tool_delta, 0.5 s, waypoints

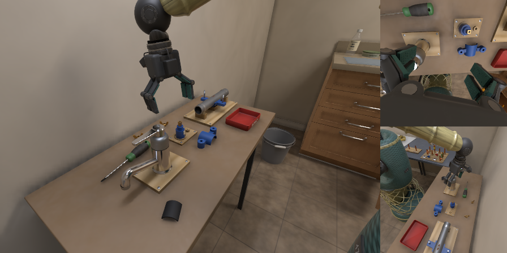R -54 226 504, 15 99 -5, 79 -9 60, 112. Camera 1199, 0 52 86, 100 0 0

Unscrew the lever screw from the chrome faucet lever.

R465432459510515508500
